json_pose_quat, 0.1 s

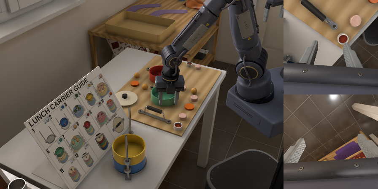R 403 -306 279, 0 0 -100, 0 100 0, 110. L 183 508 146, 9 -4 -100, -43 -90 0, 52. Base. Camera -680 1099 918, 72 -39 -58, -48 -88 -1
{"right": {"position": [0.403, -0.306, 0.279], "rotation": [0.001, 0.000, -1.000, 0.000], "gripper": 0.110}, "left": {"position": [0.183, 0.508, 0.146], "rotation": [0.009, 0.975, -0.218, 0.047], "gripper": 0.052}, "base": [0.000, 0.000, 0.000]}

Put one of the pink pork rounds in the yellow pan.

{"left": {"position": [0.186, 0.466, 0.113], "rotation": [0.011, 0.976, -0.210, 0.055]}}
